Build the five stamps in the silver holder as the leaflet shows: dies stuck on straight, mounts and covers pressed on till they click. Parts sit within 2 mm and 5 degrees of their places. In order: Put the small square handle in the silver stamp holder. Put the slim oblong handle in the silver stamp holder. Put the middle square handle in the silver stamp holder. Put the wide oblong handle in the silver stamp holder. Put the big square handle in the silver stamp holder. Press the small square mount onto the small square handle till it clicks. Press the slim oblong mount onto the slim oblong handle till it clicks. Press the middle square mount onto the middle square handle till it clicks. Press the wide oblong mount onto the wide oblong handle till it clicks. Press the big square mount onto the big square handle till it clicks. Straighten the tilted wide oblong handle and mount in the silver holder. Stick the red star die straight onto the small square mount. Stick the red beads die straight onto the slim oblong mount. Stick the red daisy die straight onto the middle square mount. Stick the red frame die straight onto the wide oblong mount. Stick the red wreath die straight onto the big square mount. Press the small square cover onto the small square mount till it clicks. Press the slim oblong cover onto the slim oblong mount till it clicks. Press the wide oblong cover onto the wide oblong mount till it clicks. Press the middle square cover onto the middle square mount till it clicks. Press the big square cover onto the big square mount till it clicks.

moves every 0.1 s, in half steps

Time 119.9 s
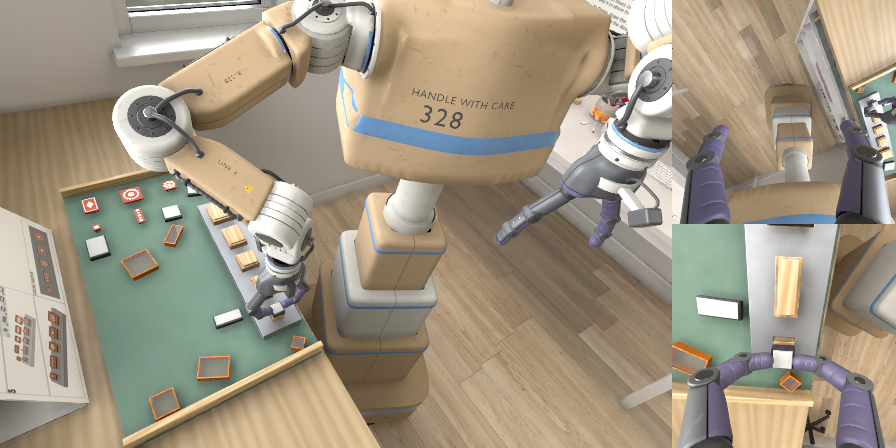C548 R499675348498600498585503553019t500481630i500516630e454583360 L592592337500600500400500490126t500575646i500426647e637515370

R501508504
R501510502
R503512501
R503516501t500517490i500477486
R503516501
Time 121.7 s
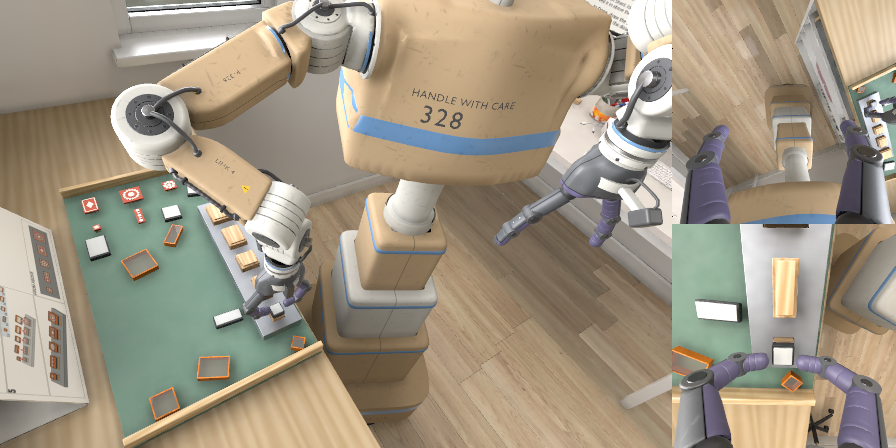C548 R498674348499600499588501548028t500476628i500521628e453583362 L592591337500600500400500490126t500575646i500426647e637515370

R487472501501534497500t500498501i500504502e487480510
R483476500502538499500t500499501e488476507
R480482499500540500500i500502501
R480488499500540500500
R481494501501540502500
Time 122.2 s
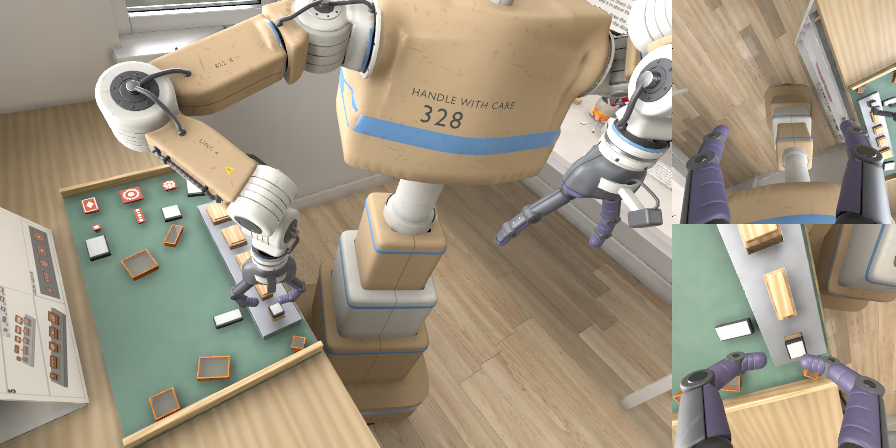C548 R493669348501600500599499517034t500474630i500525630e448578365 L591592337500600500400500490126t500575646i500426647e637515370

R479500502501540502500
R478504500500540500500
R480506499500540500500
R480508499500540500500
R481510501500540500500
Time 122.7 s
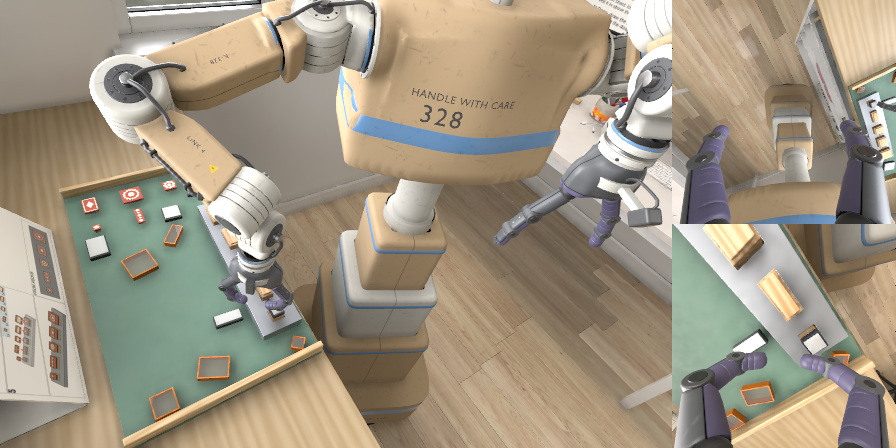C548 R488671347500600500598500480034t500474630i500525631e446578369 L591592337500600500400500490126t500575646i500426647e637515370

R478512500498540501500
R480514499498538501500
R481514501500538500500
R481514501500540500500
R480514499500540500500
